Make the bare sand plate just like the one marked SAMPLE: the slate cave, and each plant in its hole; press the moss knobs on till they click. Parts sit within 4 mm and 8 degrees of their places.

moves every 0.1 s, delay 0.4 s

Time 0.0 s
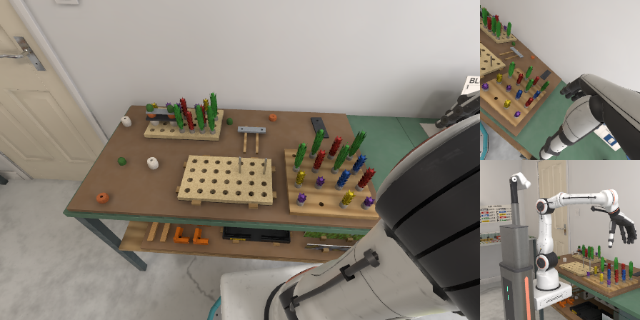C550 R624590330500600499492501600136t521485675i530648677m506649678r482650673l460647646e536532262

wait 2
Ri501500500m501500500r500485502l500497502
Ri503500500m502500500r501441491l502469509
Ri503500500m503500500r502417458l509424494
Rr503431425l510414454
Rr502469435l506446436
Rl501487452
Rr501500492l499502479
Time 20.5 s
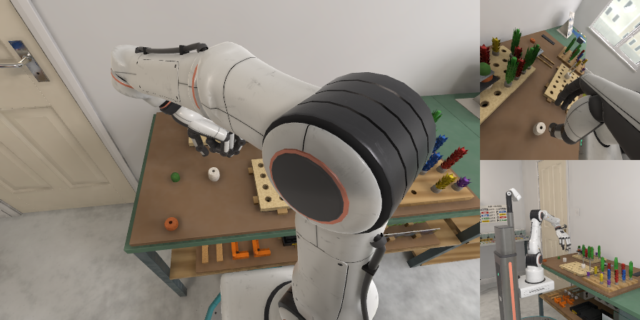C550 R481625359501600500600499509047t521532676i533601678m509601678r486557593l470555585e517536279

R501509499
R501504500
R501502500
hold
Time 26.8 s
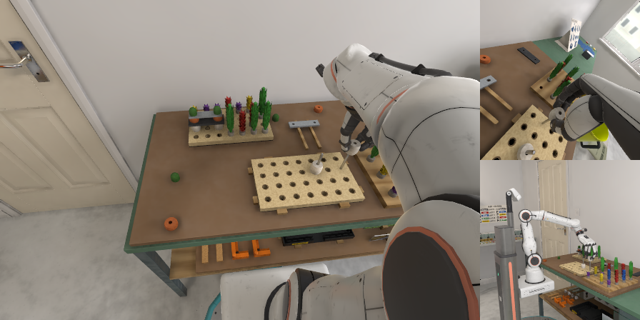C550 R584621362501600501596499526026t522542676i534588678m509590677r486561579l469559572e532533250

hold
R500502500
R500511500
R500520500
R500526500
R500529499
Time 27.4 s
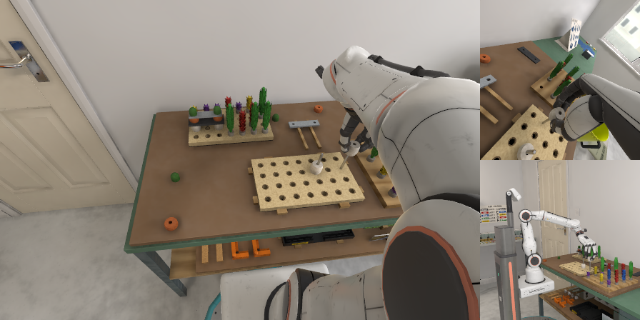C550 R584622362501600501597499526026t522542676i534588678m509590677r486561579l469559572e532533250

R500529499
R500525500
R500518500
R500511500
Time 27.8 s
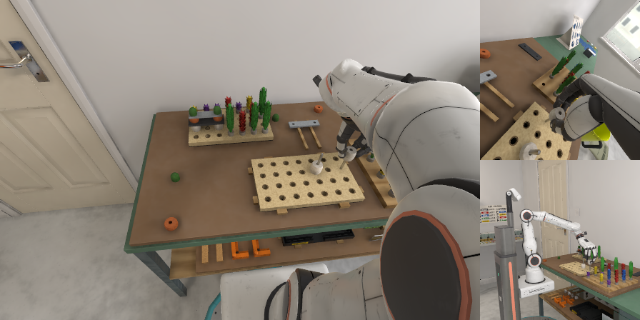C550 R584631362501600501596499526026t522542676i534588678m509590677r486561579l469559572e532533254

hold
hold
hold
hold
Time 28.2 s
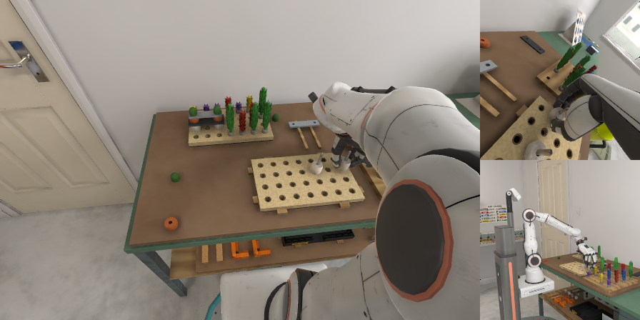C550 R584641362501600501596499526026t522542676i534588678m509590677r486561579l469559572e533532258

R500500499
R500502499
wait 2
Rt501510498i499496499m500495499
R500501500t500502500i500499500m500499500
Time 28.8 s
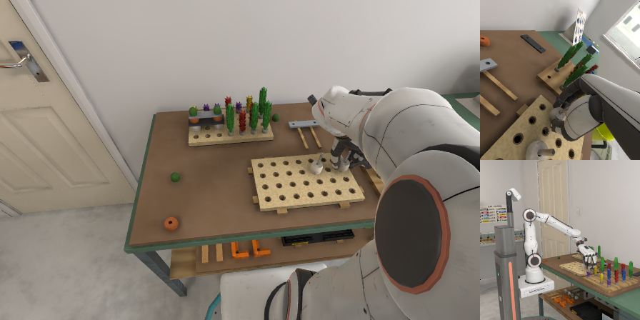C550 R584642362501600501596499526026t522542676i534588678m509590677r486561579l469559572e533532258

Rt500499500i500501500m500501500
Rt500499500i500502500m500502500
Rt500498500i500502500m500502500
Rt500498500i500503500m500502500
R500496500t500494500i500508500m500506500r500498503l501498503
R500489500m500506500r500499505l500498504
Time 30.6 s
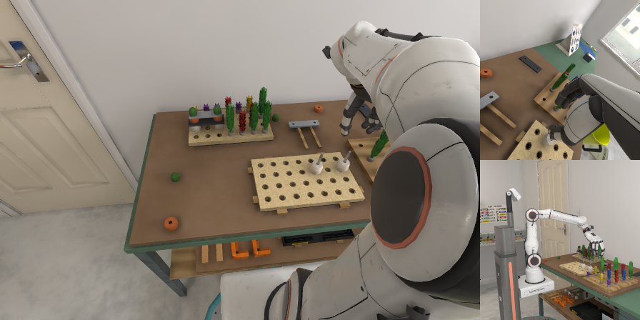C550 R592614380500600500597500524055t521528676i534604678m509604678r486557593l469556584e536533271

R530504543
R531506542502501499500
R533508541502501499500
R534511540502502499500
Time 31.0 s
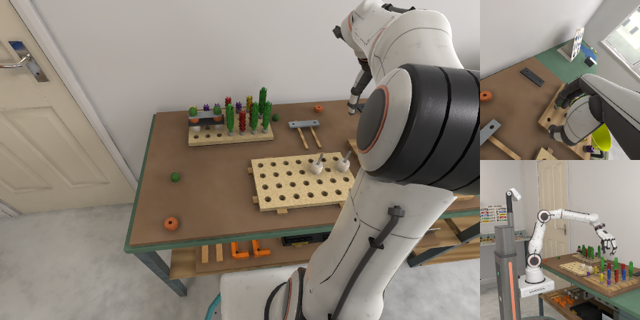C550 R604612400499600499598501522055t521528676i534604678m509604678r486557594l470555584e544539293

R534514539
R534518536501501499500
R533522533501501499500
R530528528502501499500
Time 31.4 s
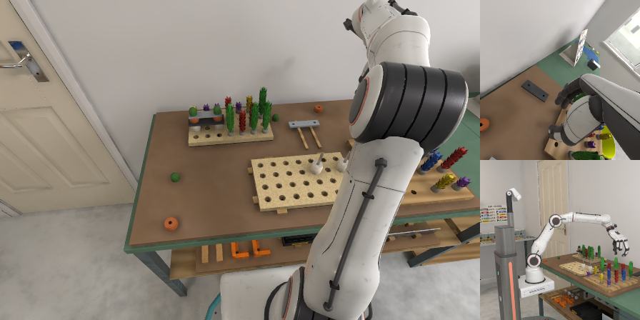C550 R618615418499600499598501520055t521528676i534604678m509604678r486557594l470555584e553551313

R526532524502501499500
R518536517
R511534510
R506528505
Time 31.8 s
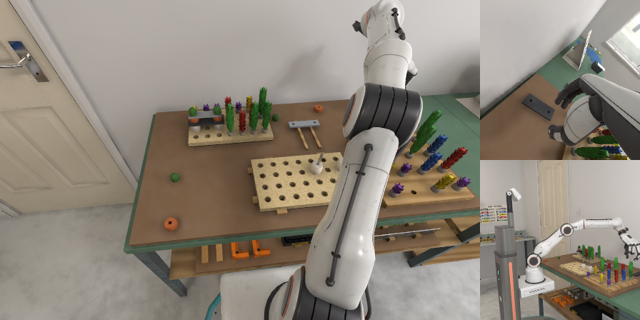C550 R632624433499600499598501518055t521528676i534604678m509604678r486557594l470555584e563573330

R501519502
R499511500
R499504499
R500501499
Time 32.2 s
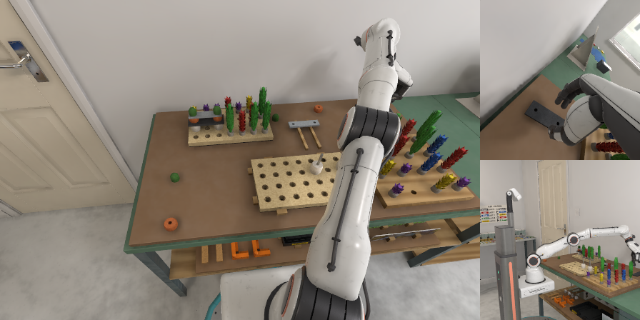C550 R640640439499600499598501517055t521528676i534604678m509604678r486557594l470555584e566584335

R499501499500501500500
R499500499
hold
hold
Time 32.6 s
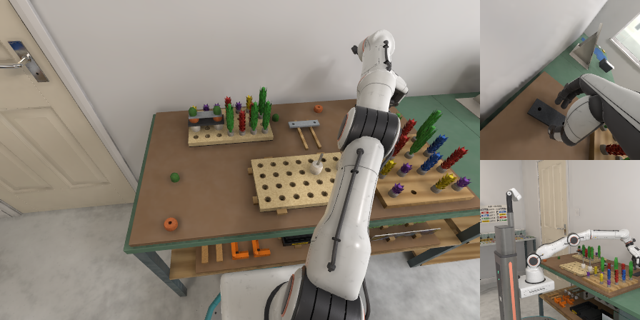C550 R640644440499600500598501517055t521528676i534604678m509604678r486557594l470555584e566583335

R499501500
R498507501
R498512502500499499500
R498510501
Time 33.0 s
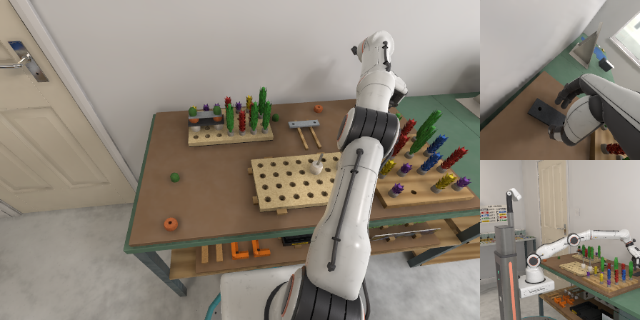C550 R640645440499600500599501517055t521528676i534604678m509604678r486557594l470555584e566584335

R499505500
R500501499
hold
hold
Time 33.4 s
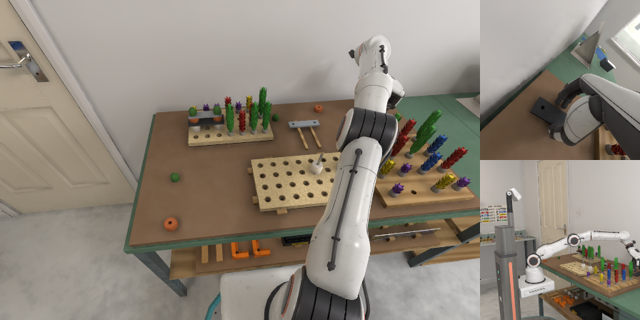C550 R640649441500600499598500517055t521528676i534604678m509604678r486557594l470555584e566585335

hold
R499498499t500501500
R499497499t500504500i500496500m499496500
Rt500505500
Ri500495500m500495500
Rt500503500i500496500m500496500
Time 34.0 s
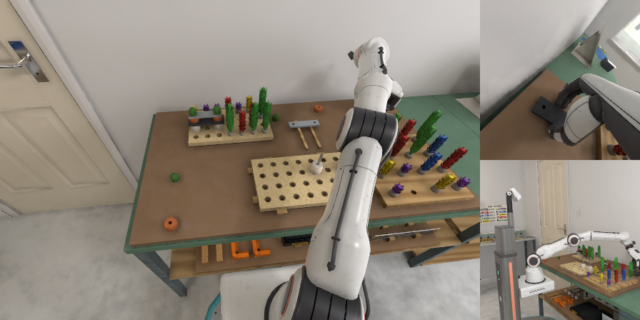C550 R640649441500600500598500517055t521528676i534604678m509604678r486557594l470555584e566585336

Rt500503500i500495500m500495500
Rt500503500i499500500m500501500
Rt500502500i499499500m500499500
Rt500505499i499498499m500498499r500500498l500501499
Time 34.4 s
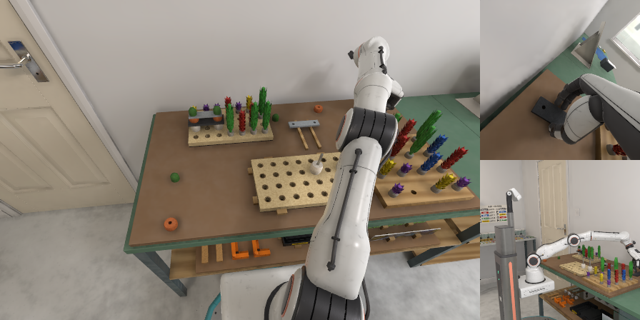C550 R640649441500600500598500517045t521533676i534599678m509599678r486557594l470555584e566585335

Rt500506499i500496499m500496499r500500497l500501497
Rr500500496
R500498499l500500498
Rr499501498
Ri500498500m500497500
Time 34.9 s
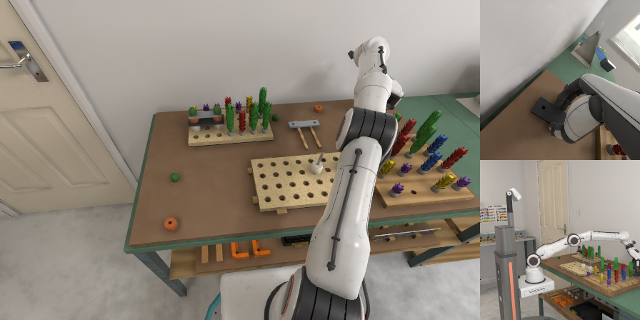C550 R640649441500600500598500517042t521535676i533597678m509598678r486557592l470556583e566585336

R499499499t501503500i500498500l501500499
R499498499
hold
Rt500504499i500498500m500497499
Rt500504499i500497500m500497499r500500499
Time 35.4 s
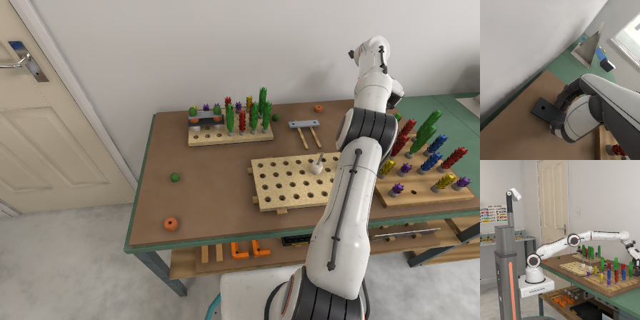C550 R640648441500600500598500517036t521538676i533595677m509595678r486558589l469556581e566585336

Rt500505499i500497500m500496499l500501499
R500500499t500505499i500497499r500501498l500501498
R500501499t500506499m500496499
Rt501507499i500497500m500496499r500501498
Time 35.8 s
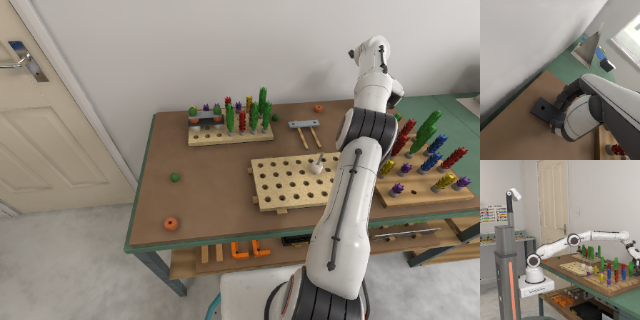C550 R640648441500600500598500517031t522541675i533592677m509594677r486558588l470556580e566585336

Rt501508499i499498500m500495499l501500499
R499502499t501509498i499497500r500500498
Rt501510497i499497499m500494498l501500498
Rt501511497r500501498l500501498
Rt501512497i500496499
R499499498t502513497m499493498r500501498
R499494498
R499488499t502515496i499495498m499492497l501500499
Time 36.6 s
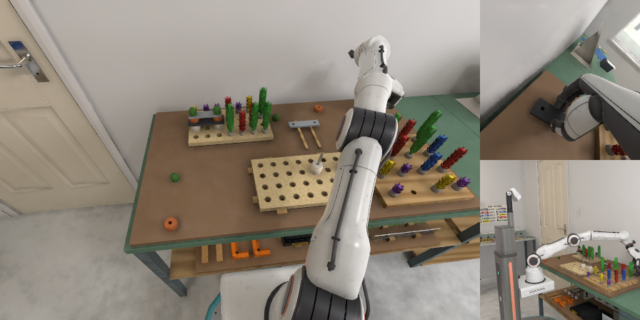C550 R640648441500600500598500517029t521541676i533590677m509593678r486558585l470557577e566585336

R499482499
R497481497500499500500t502516495i499494498m500490496r499501498l500501498
R495479496500498500500
R492475493500496500500t503518495i499493498r500501498
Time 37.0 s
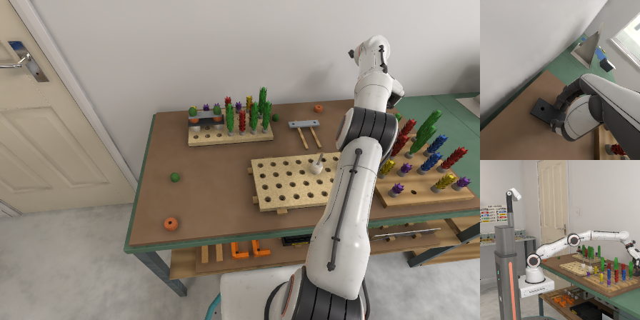C550 R639647441500600500598500517029t521542676i533590677m509594678r486560583l469558576e566585335

R485471487500493500500t503519495i499493498m499489496l501500499
R478468481501490500500
R470470474501486500500
R465476468500483499500t503520494r499501499l500500499
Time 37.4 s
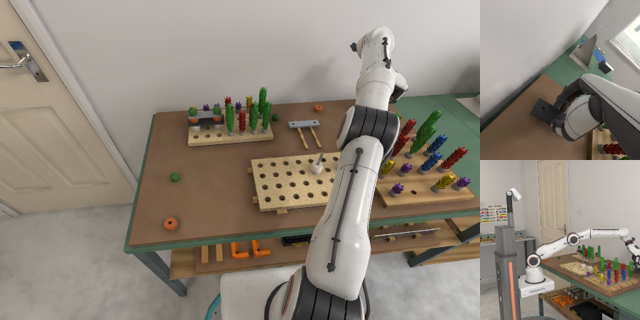C550 R638639440500600500598500520029t520542676i533590677m509594678r485560581l469559574e564579333

R464482466500482499500
R464488466500482500500
R465491464500482501500
R466493463499482501500
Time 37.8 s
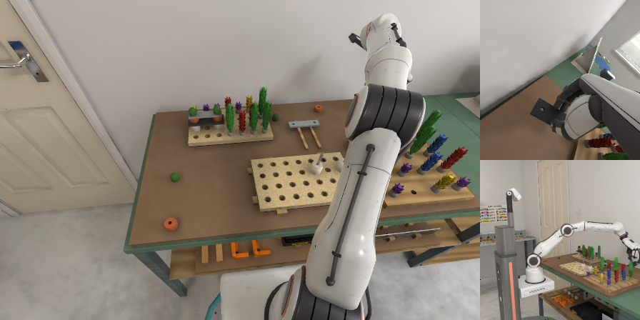C550 R628627431501600501593499537028t520542676i533590677m509594678r486560581l469559573e556555316

R468493463499482501500
R468493463500481501500
R470492462500481501500
R471492460499482501500
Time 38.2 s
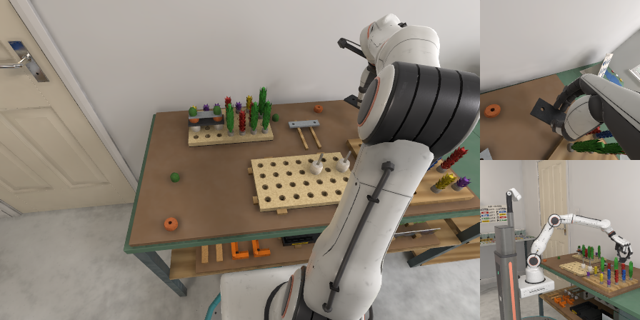C550 R612622417502600502579497561028t520542676i533590677m509594678r485561580l469559572e548540295

R472493460499482501500
R472493460500481501500
R473493459500481501500
R475493459499482502500
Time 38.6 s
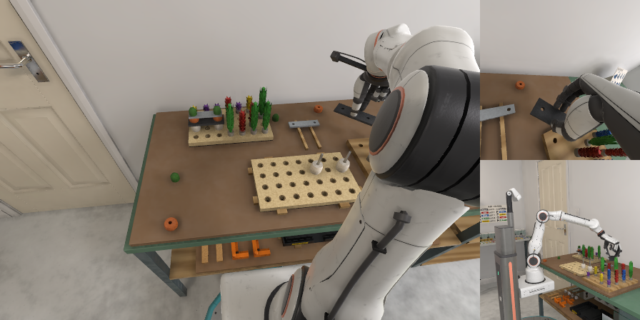C550 R598620401503600503558496581028t520542676i533590677m509594678r485561580l469559572e540533275

R475493459499481502500
R476493459499481501500
R478495459499482501500
R481498464499484502500
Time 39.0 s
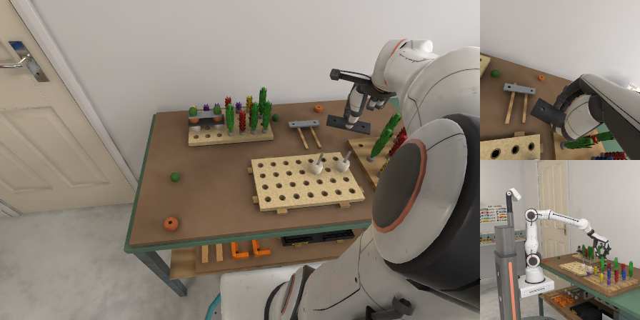C550 R586617383503600504534495594028t520542676i533590677m509594678r485561580l469559572e531532256

R487502475499489502500
R492505484498493502500
R497507493
R500508499499499501500
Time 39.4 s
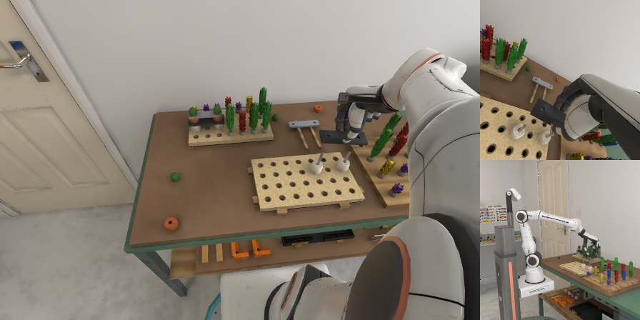C550 R575615366502600506508494600028t520542676i533590677m509594678r485561580l469559572e522535243

R500506501
R500503500
hold
hold
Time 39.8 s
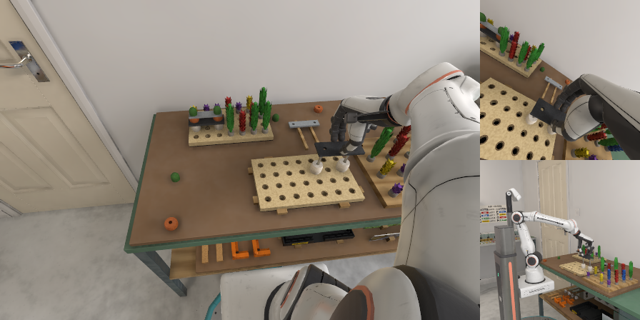C550 R572618360500600505499495600028t520542676i533590677m509594678r485561580l469559572e520536241

hold
R500500501500499500500
R500502502500498500500
R501503502500497501500
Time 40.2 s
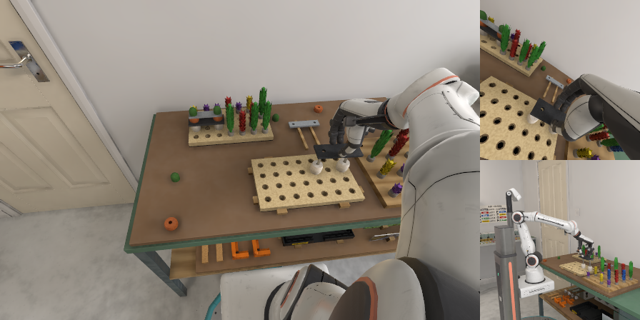C550 R572619360500600505499495600028t520542676i533590677m509594678r485561580l469559572e520536242

R501502501500497501500
R501503501
R501505503
R502506503
R501505501
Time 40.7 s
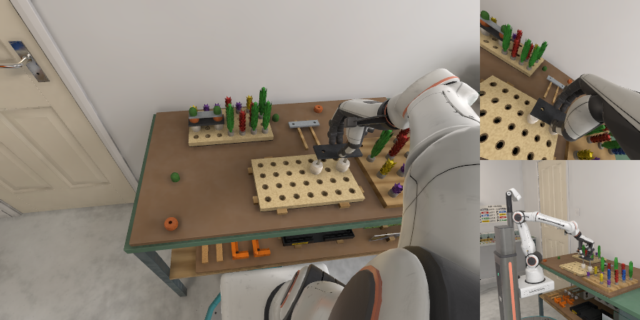C550 R572620361499600505495495600028t520542676i533590677m509594678r485561580l469559572e521535244

R500503499
hold
hold
R500500500
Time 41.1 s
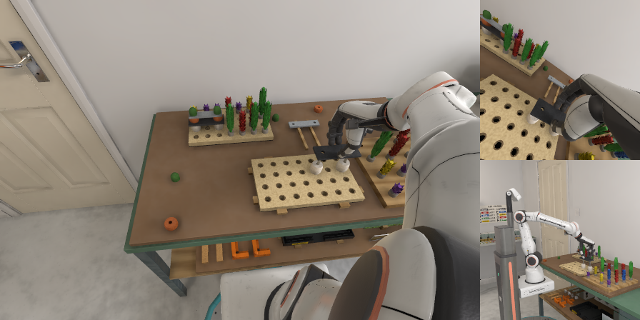C550 R573623362499600504495496600028t520542676i533590677m509594678r485561580l469559572e522535245

R500506500
R500513500
R500519500
R500522500
